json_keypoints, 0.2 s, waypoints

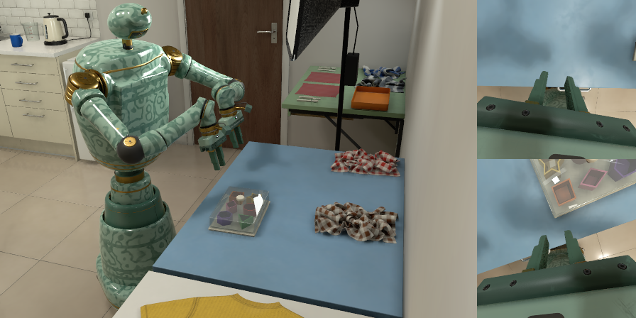R 507 -51 910, 25 2 -97, 6 -100 0, 29. L 460 161 905, 26 5 -96, 2 -100 -5, 30. Base. Camera 1338 -1298 1638, -47 77 -43, 86 51 -2
{"right": {"points": [477.1, -52.8, 1026.0, 505.6, -26.2, 909.9, 508.7, -75.1, 909.8]}, "left": {"points": [428.7, 154.3, 1020.4, 460.5, 135.6, 903.5, 459.8, 185.7, 906.1]}, "base": [0.0, 0.0, 0.000]}

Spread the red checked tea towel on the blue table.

{"right": {"points": [478.7, -52.7, 1026.7, 509.0, -26.0, 911.1, 510.0, -75.0, 910.4]}, "left": {"points": [428.4, 154.1, 1020.6, 460.3, 135.5, 903.7, 459.5, 185.6, 906.3]}}
